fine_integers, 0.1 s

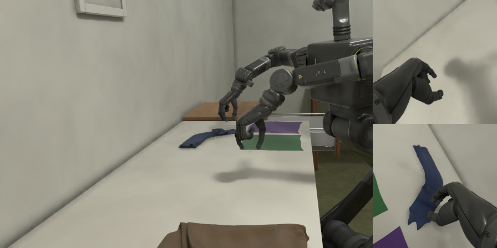R 368 -390 854, -5 -1 -100, 100 5 -5, 22, tips 15 28 124, 24 66 125, 6 65 125, -10 40 66, -21 39 59. L 533 265 903, 0 1 -100, -93 38 0, 22, tips 16 -21 124, 15 -73 125, 6 -43 74, -10 -40 66, -21 -39 59. Base. Camera 962 1309 1227, -21 -95 -21, -97 23 -7
36821,-39015,85410,-21394,-22564,701,2208,1508,2838,12424,2360,6589,12496,620,6502,12510,-991,4042,6590,-2116,3917,5939,53345,26524,90342,-17463,26034,39,2167,1555,-2133,12420,1534,-7281,12508,640,-4318,7390,-991,-4009,6615,-2126,-3896,5945,0,0,0

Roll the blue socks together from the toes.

35713,-39027,84738,-21589,-22800,77,2239,1505,2842,12427,2357,6629,12517,622,6503,12514,-994,4052,6557,-2088,3918,5938,53313,26538,90366,-17470,26037,30,2163,1544,-2144,12420,1527,-7245,12503,638,-4325,7408,-999,-4074,6578,-2064,-3914,5931,2,10,1
